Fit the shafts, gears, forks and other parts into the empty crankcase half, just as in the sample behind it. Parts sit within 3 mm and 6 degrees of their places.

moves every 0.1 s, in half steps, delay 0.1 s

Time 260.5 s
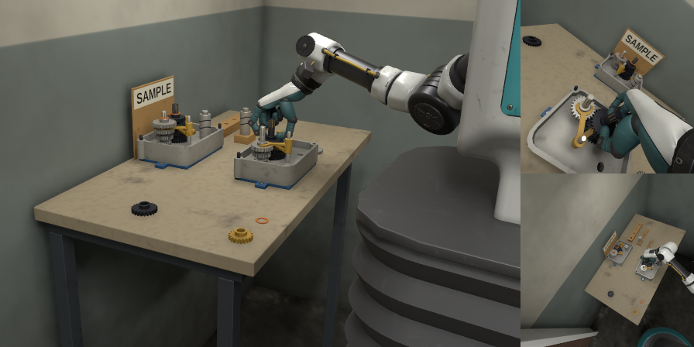C521 R511601553496599488404500529013t518527607i518565609m506545563r490543556l478542551e585559491

hold
R500466497t500497500i500505500m500499504r500500503l501498502
R498434494i499505499m500498507r500499504l500499503
R487418482500498500500m500498507r501497505l501498506
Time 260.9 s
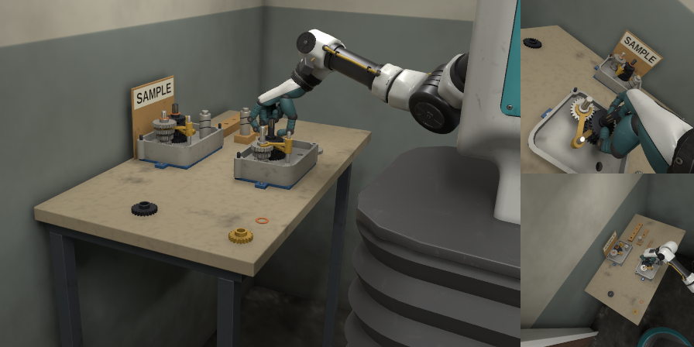C521 R511595553496599488404500529017t517525607i518569608m506543566r490542558l478541553e586558492

R473426463500496500500i499501499m500500506r500498505l500499503
R451460442500494500500m500501505r500500504
R434500425500492500500t499500499r500501503l501499503
R426522419500490500500r500500502l501499503
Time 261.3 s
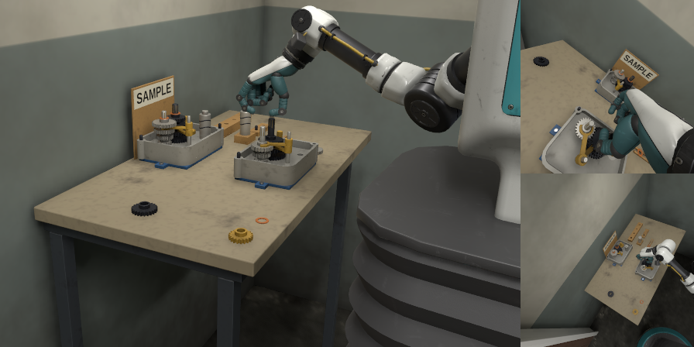C521 R501587543497599488403500525018t517524607i517570607m506543573r490541564l478540556e580560489

R427524418500490500500r500500502
R427524418500490500500l500500502
R428524419500490500500r500500501
R428524419500490500500
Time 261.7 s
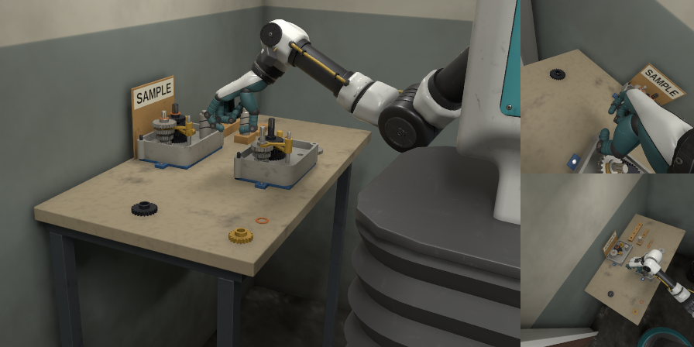C521 R486593526498599488402500518018t517524606i517570607m506544574r490541566l479539560e567566477

R429524416500490500500
R427524418500490500500
R428524419500492500500
R428524419500492500500
